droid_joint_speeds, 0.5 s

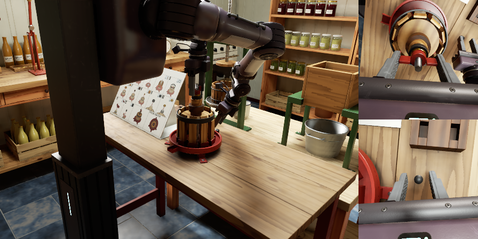R joints 76 23 -112 69 -41 18 45, 530 -32 48, -5 47 -88, 100 10 0, 38. L joints 108 3 -106 108 -70 13 117, 350 -57 242, 0 0 -100, 98 21 0, 63. Torso joints 822. Base. Camera -487 -757 564, 67 64 -38, 69 -73 1

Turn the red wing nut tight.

[0.01, 0.00, 0.00, 0.01, -0.01, 0.00, 0.00, 0.65, 0.24, -0.07, -0.19, 0.04, 0.27, 0.15, -1.68, 0.51, -0.004, 0.000, 0.000, 0.000]
